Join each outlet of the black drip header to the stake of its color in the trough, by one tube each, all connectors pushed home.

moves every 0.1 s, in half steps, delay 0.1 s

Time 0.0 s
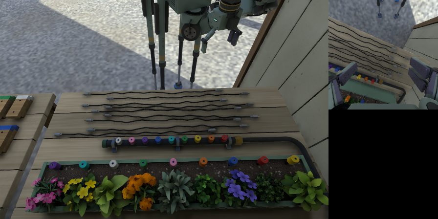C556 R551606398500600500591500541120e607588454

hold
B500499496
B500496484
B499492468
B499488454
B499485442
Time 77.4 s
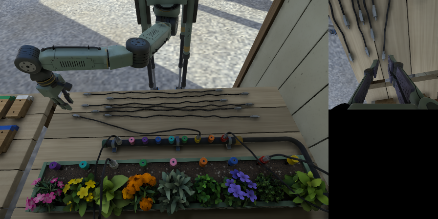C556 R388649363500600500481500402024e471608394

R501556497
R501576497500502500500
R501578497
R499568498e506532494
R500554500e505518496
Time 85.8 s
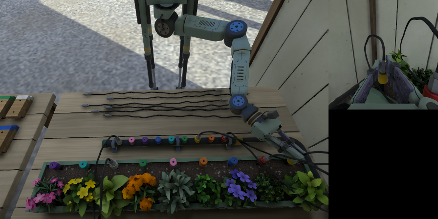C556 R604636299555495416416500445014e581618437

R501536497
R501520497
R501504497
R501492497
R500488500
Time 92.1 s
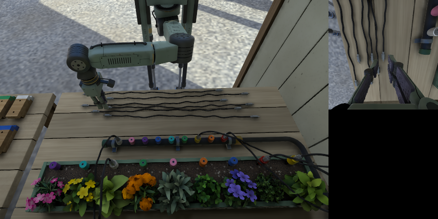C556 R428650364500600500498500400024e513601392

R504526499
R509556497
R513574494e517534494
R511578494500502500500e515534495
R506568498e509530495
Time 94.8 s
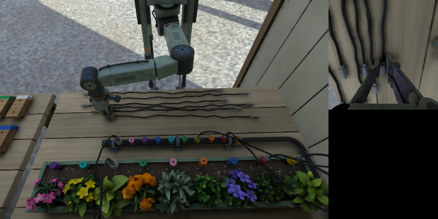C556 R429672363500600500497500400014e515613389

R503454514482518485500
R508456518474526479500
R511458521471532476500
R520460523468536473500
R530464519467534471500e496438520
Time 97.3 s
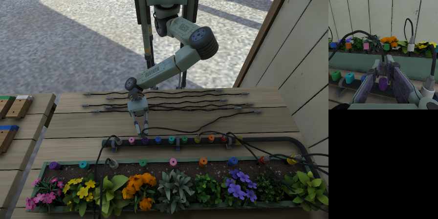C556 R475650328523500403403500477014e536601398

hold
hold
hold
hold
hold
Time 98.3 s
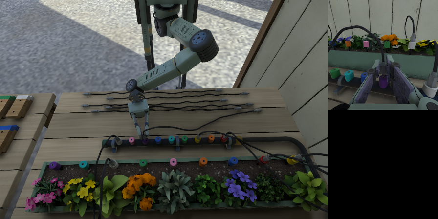C556 R475653328523500403403500477014e536604397

R500524500
R499530498
R501534497
R501540497
R501546497
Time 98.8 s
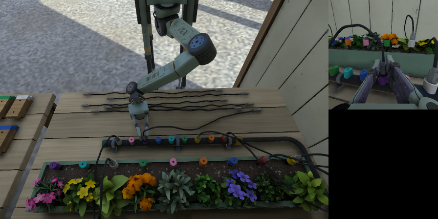C556 R475656328523497403403500477014e535607396

R501542497
R501538497
R501528497
R501516497
R502506499
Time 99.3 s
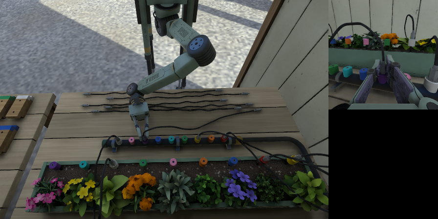C556 R475657328523496403403499477014e535609395

R502496499
R502494499
hold
hold
hold
R500498500500500500500
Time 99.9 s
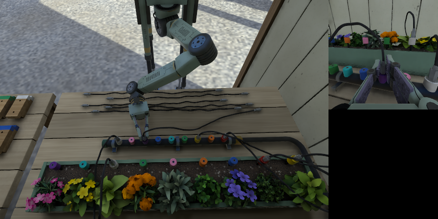C556 R475657328523501403403500477014e536607397

hold
hold
hold
R500500500
hold
hold
hold
R500500500500500500510
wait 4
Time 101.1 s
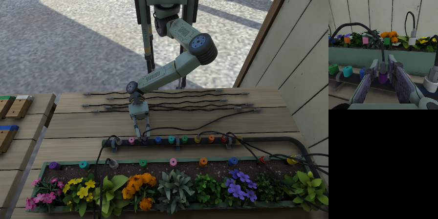C556 R475657328523501403403500477024e536607397

R498496507501502502500
R498490518503506503500
R496486527506516506500
R497486528512526511500
R499488534515536514500e588474559
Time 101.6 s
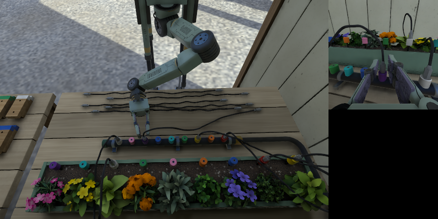C556 R474655331517504402402498483024e540604399

R499486540515544514500e607480580
R502484544513548513500e599460593
R508484544510550509500e581446603
R517488543506548504500
R525490542503546501500
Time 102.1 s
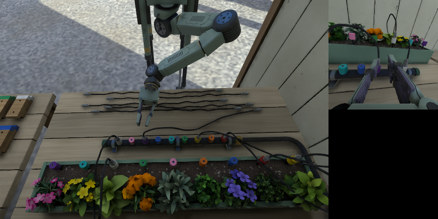C556 R475651341478515404403487520024e563594420

R532490538501542497500
R539490535498540494500
R543490534497536491500
R551494531496534489500
R554494528496532487500
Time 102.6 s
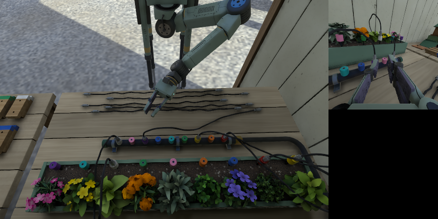C556 R483648352444518419417490555024e581595450

R561494526496530487500
R565492522495526485500
R568492521494524483500
R577492522495526479500
R587490526494528477500
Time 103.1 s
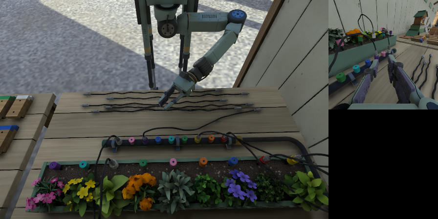C556 R499646359428524434433503574024e591626476

R598490526495530472500e496534527
R610488526497530467500
R620488525499530465500
R631488525499528460500
R634490522502526457500
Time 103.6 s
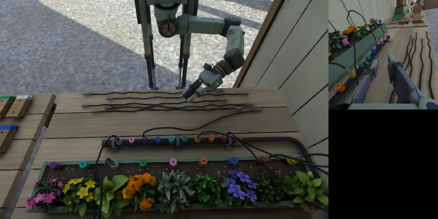C556 R527643367423543453458521588024e591634483

R633490518506524456500
R636492515507520453500e499416473
R634494514509516453500e495416474
R632496510512512449500e491418467
R628500505515508451500e488428464
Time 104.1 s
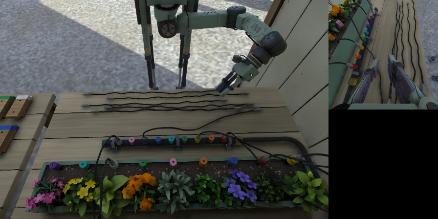C556 R560642372436570469484527595024e591617478

R625506502517502452500e486432458
R618508498520498453500
R605512492522492452500
R588518487521488457500
R568520483519486464500
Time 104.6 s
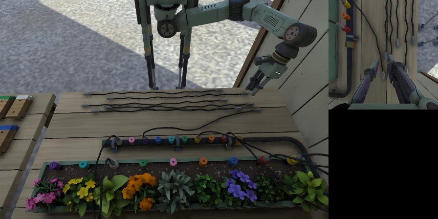C556 R596643374475596487497513599024e587601467

R549518481518484471500
R532518481513486477500
R521518482508490485500
R513514487503494490500
R507508489
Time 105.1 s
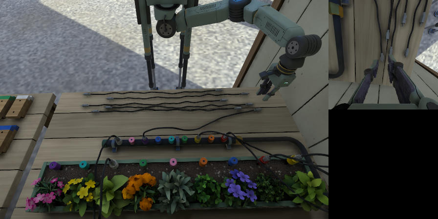C556 R609648370498600500486500599024e584597457

R502504493
hold
hold
hold
R500526500
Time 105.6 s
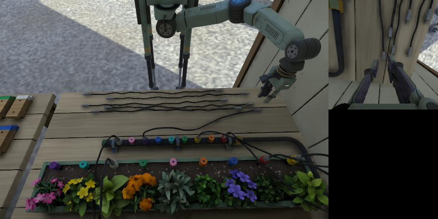C556 R609650369500600500485500599024e584597455

R500554500
R500576500500502500500
R497580499
R498568501
R500552500
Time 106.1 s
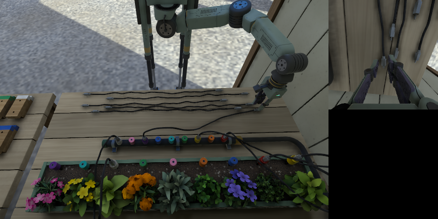C556 R609666369500600500486500599024e586603456

R500538500
R500526500
R500516500
R500510500
hold
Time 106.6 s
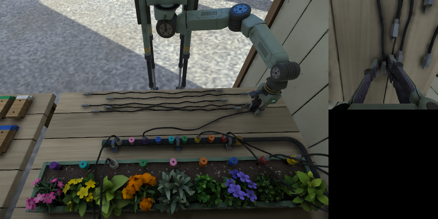C556 R609674369500600500486500599024e587608456

R500500500
hold
hold
R500500500500500500476
hold
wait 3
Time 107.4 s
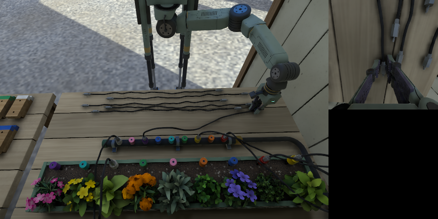C556 R609674369500600500486500599015e587608456

hold
hold
hold
hold
hold
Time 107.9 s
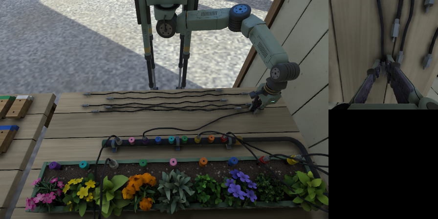C556 R609674369500600500486500599014e587608456

R498490501
R494472500499502503500
R483450499494506506500
R468430500488512515500
R454420503481516523500
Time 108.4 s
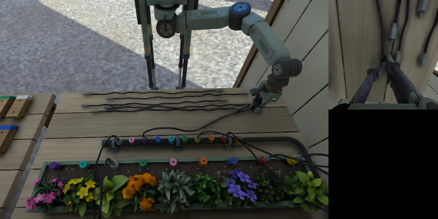C556 R608670369499600499487501599014e587606458

R444420502475518532500
R439428502472520537500
R441436499472518541500
R435438497474514543500
R422432495477512544500
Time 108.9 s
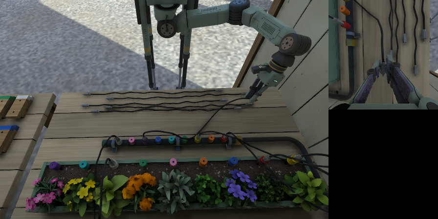C556 R593648369470593478500523597014e589607468

R404426490479510543500e504522513
R394428487482506540500e504522511
R387428483484502539500e504530507
R384434480486502539500e504532499
R380438477488500538500e502530489
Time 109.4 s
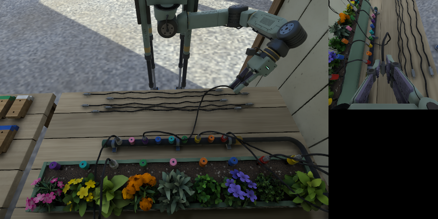C556 R568629366437570466495540591014e590614472

R377442474491500537500e501530485
R377446474493498536500e501528483
R379452473495496535500e499524479
R376456470495494535500
R377460466496492533500
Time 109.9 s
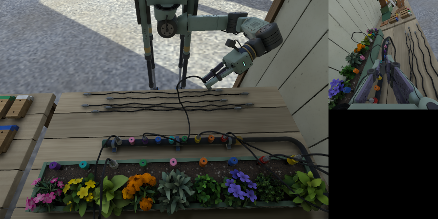C556 R535614360419544460480543588014e591620468

R374462465498492530500
R373466463500490530500e492502456
R375472462501490529500e490494451
R371476461503490528500e484486440
R371480457503488527500
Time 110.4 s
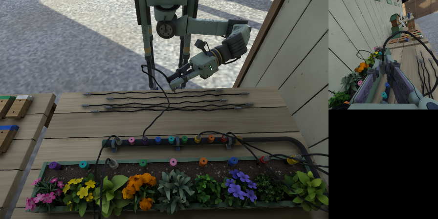C556 R502604350414520454463537585014e589622457

R375488456505486526500
R375488454506486525500
R376494453506484523500
R378500451507482521500
R377506449509482520500
